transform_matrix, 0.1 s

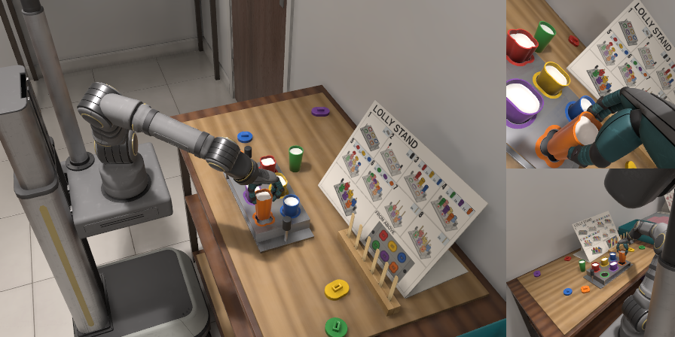R 380 -331 133, 0 0 -100, 100 -1 0, 34, tips 13 14 104, 20 60 106, 6 60 105. Base. Camera 49 -1163 1046, 25 70 -67, 94 -34 0
matrix: 0.005 1.000 0.002 0.380 1.000 -0.005 0.000 -0.331 0.000 0.002 -1.000 0.133; gripper: 0.034; thumb: 0.013 0.014 0.104; index: 0.020 0.060 0.106; middle: 0.006 0.060 0.105
base: 0.000 0.000 0.000

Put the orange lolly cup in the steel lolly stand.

matrix: 0.005 1.000 0.015 0.382 1.000 -0.005 0.009 -0.330 0.009 0.015 -1.000 0.125; gripper: 0.019; thumb: 0.014 0.029 0.102; index: 0.019 0.052 0.104; middle: 0.005 0.053 0.103
